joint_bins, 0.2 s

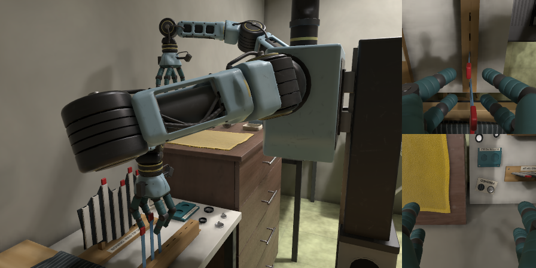R joints 130 24 -126 61 -51 94 116, 565 -216 393, 0 0 -100, 0 100 0, 112, tips 19 -66 131, 19 66 131, -19 66 131, -19 -66 131. L joints 74 60 -98 125 71 -78 68, 365 196 80, 0 0 -100, -100 0 0, 29, tips 19 23 131, 19 -23 131, -19 -22 131, -19 23 131. Torso joints 736. Base. Camera -53 731 449, 45 -87 -21, -89 -46 -2

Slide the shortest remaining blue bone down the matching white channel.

128 128 128 128 128 128 128 255 128 128 128 128 128 128 128 128 128 128 128 128 127 127 128 127 127 128 128 66 128 128 128 128 128 128 128 128 128 128 128 128 128 128 128 128
